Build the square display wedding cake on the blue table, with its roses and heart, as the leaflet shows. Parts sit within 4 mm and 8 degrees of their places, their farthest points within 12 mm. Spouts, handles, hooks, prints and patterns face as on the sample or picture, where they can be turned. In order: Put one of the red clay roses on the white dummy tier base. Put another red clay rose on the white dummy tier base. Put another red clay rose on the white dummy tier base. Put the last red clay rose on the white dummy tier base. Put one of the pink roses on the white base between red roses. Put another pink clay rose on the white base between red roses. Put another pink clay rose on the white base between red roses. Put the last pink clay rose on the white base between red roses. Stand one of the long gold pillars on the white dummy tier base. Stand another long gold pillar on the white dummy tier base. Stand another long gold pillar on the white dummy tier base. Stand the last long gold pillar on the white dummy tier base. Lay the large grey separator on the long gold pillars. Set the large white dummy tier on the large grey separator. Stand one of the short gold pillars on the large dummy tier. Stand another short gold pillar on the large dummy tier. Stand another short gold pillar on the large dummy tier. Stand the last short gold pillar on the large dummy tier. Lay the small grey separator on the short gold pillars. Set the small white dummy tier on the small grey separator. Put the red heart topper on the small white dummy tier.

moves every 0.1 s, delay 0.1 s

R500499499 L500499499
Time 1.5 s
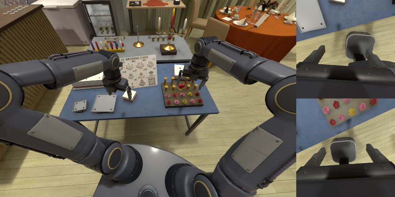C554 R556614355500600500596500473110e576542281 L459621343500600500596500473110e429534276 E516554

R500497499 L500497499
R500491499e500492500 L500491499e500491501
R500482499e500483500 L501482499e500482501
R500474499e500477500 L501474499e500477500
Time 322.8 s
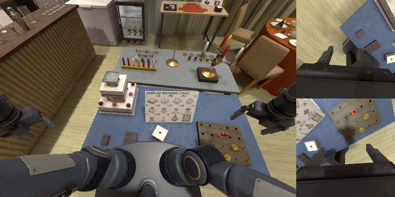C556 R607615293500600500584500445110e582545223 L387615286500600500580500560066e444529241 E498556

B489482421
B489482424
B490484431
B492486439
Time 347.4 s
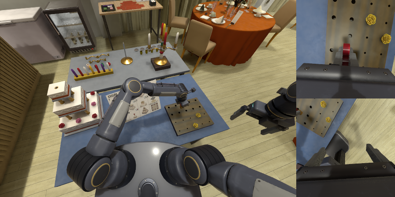C556 R607615293500600500584500445110e582545219 L564683359533594511530500405013e478600331 E499556

L438472498
L438472498
L438473498e442473495
L438472498e440475490
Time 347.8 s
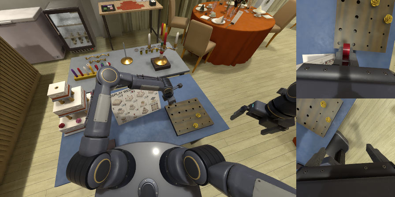C556 R607615293500600500584500445110e582545219 L540671359533594511530500405013e454585333 E499556

L438472498500500500500e442478486
L439472498
L439472498
L439472499500499500500
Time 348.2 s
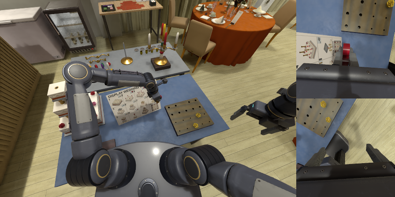C556 R607615293500600500584500445110e583545220 L514660358533594511530500405013e430575328 E499556

L439472499e449485469
L439472499
L439472499
L438472499
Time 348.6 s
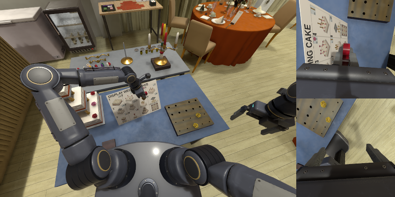C556 R607615293500600500584500445110e583545220 L489649358533594511531501405013e410568315 E499556

L439472498e464491459
L439473498e468493459
L439473499500499500500e474493459
L438474499e479493460
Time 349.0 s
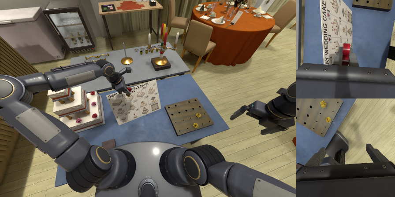C556 R607615293500600500584500445110e583545220 L464638357533594511531500405013e394563297 E499556

L438475498e483495463
L437476499
L437477499
L438478499
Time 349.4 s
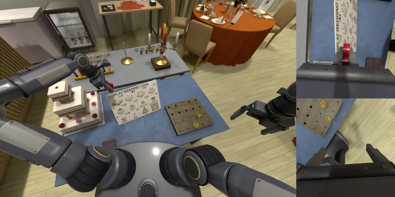C556 R607615293500600500584500445110e583545220 L439628357533594512532500405013e387561281 E499556

L437478498e491502480
L438478498499499500500e492504485
L438479498e493505490
L437479499e494506494
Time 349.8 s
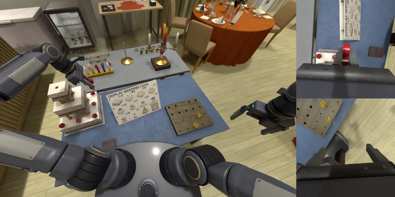C556 R607615293500600500584500445110e583545220 L413619356533594511533500405013e383561273 E499556

L438479499e494508499
L438479499500499501500e494510505
L440479499e496511510
L442480499e497512516
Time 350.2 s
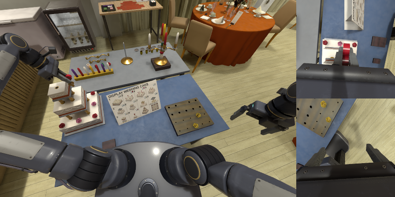C556 R607615293500600500584500445110e583545220 L387610356533594511533500406013e381564272 E499556

L450483499e498513520
L459486499
L471491499
L483494500
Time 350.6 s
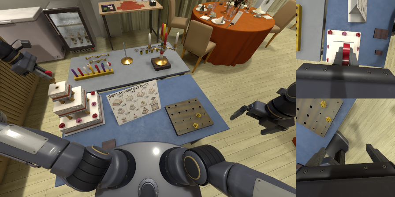C556 R607615293500600500584500445110e583545220 L367603355533594511534500406013e380569279 E499556

L492497500
L498498500
hold
hold
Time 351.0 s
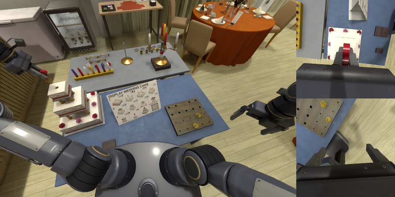C556 R607615293500600500584500445110e583545220 L363602355532594511534500406013e381571283 E499556

hold
hold
L501500499
L502500499
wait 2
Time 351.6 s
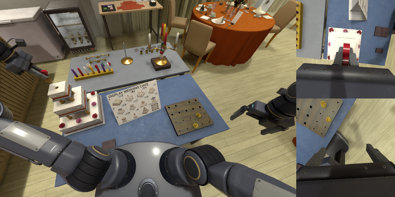C556 R607615293500600500584500445110e583545220 L364603355532594511534500406013e381571283 E499556

hold
L501504499
L501510499
L500520499
L500527499
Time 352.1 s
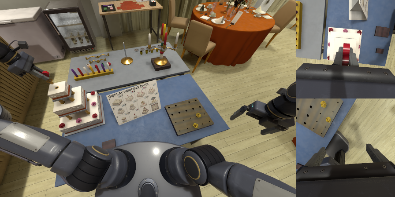C556 R607615293500600500584500445110e583545220 L364606355532594511534500406013e380571282 E499556

L500524499
L501514499
L501510499
L501510499
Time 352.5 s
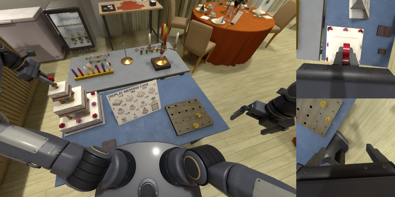C556 R607615293500600500584500445110e583545220 L364615355532594511534500406013e378573279 E499556

L500510499
L501510499
L501510499
L500508499
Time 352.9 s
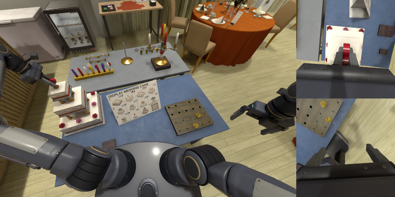C556 R607615293500600500584500445110e583545220 L364619355532594511534500406013e377574278 E499556

hold
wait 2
L499502500
L498500501
L498499501
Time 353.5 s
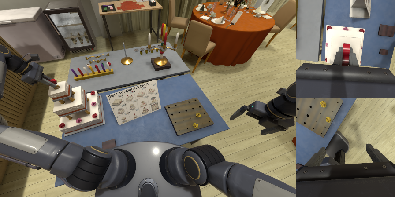C556 R607615293500600500584500445110e583545220 L363619355532594512534500406013e376574278 E499556

L499499500500500500521
hold
hold
hold
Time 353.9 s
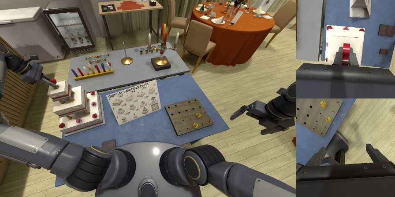C556 R607615293500600500584500445110e583545220 L363619356532594511534500406013e376575279 E499556

hold
hold
L501498499
L501490499
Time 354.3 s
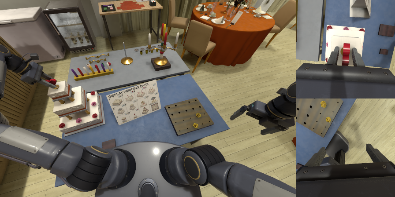C556 R607615293500600500584500445110e583545220 L363619356532594511534500406034e376575279 E499556

L501480499
L501471500
L502468498e507494508
L508468490500499501500e506488494
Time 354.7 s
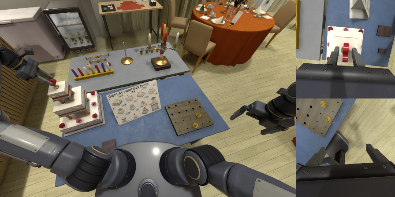C556 R607615293500600500584500445110e583545220 L363611356532594511534500406034e378573280 E499556

L515470479499498502500e506478476
L521481466498497505500e508469456
L524494456497496508540
L522506449497496509540
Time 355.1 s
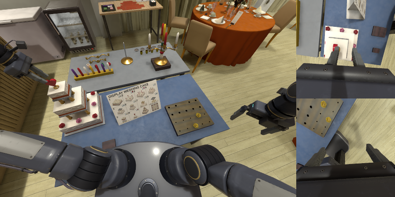C556 R607615293500600500584500445110e583545220 L369601346527596511537500407034e381564272 E499556

L518510447496496509540
L511511449496496508540
L505510454496496507540e555458476
L500510457496496506540e572454498
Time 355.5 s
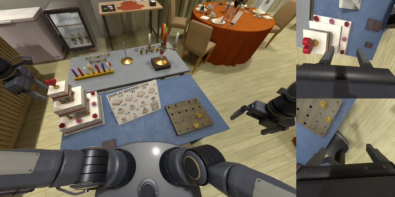C556 R607615293500600500584500445110e583545220 L375605326514599507542501409067e394547251 E498556

L497509461496496506536e583458524
L494509464497497506500e576472537
L491508463497497506500e556484530
L489507463497497506500e532493513
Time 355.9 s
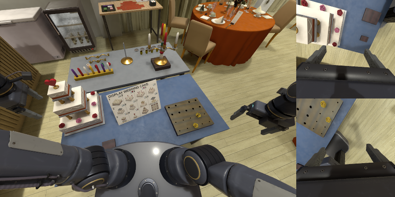C556 R607615293500600500584500445110e583545220 L374609310505600503547500412109e424531257 E499556

L489506468498497504500e514497500
L491505476e505499497
L495503487499500501500
L498501494
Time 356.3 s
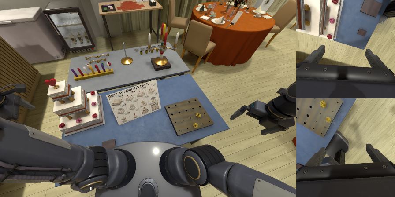C556 R607615293500600500584500445110e583545220 L370612298500600501550501413110e434529260 E499556

hold
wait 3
L500500500
L499500501
hold
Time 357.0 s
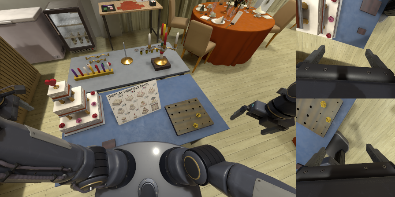C556 R607615293500600500584500445110e583545220 L370612297500600500549500413110e434529260 E499556

hold
L500500499
hold
hold
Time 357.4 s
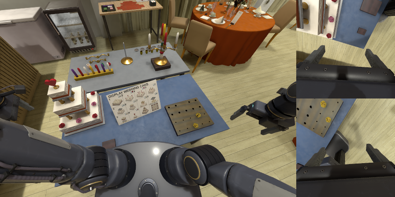C556 R607615293500600500584500445110e583545220 L370612298500600500549500413110e433529259 E499556

hold
hold
hold
hold
